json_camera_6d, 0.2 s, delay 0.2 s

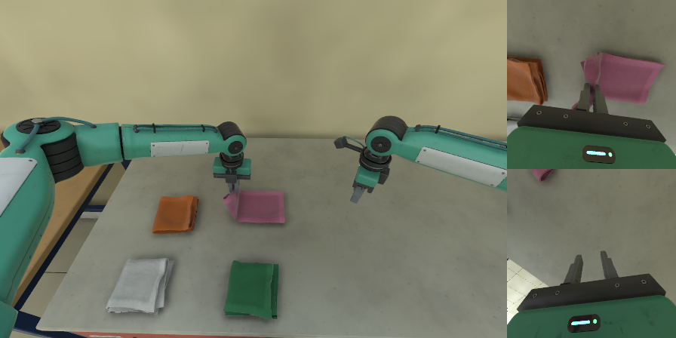R 301 71 657, 1 70 71, 49 -62 61, 35. L -65 65 750, -1 70 71, 100 6 -4, 7. Base. Head 0 46. Camera 1481, 0 -69 -72
{"right": {"position": [0.301, 0.071, 0.657], "rotation": [-0.873, -0.343, 0.346, 0.487, -0.624, 0.611], "gripper": 0.035}, "left": {"position": [-0.065, 0.065, 0.750], "rotation": [0.064, -0.712, 0.700, 0.998, 0.056, -0.035], "gripper": 0.007}, "base": [0.000, 0.000, 0.000], "head": [-0.002, 0.799]}

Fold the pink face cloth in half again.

{"right": {"position": [0.301, 0.071, 0.657], "rotation": [-0.873, -0.343, 0.345, 0.487, -0.625, 0.610], "gripper": 0.035}, "left": {"position": [-0.035, 0.052, 0.734], "rotation": [0.064, -0.713, 0.698, 0.991, 0.129, 0.040], "gripper": 0.005}, "base": [0.000, 0.000, 0.000], "head": [-0.002, 0.799]}
